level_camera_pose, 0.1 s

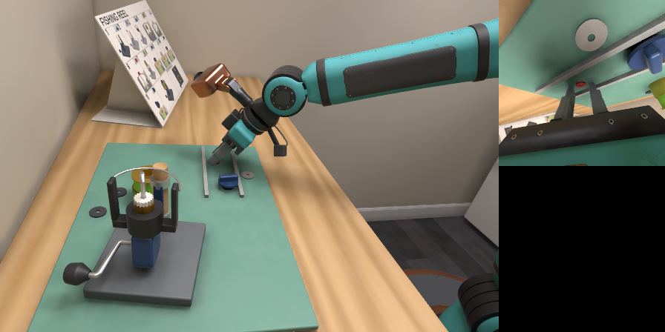R -33 382 663, -58 81 14, -24 0 -97, 27. Base. Camera 408, 6 52 85, 99 -11 0
R492596416442581514476500403027 B500500500

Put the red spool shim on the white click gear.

R492596416442580514476500403024
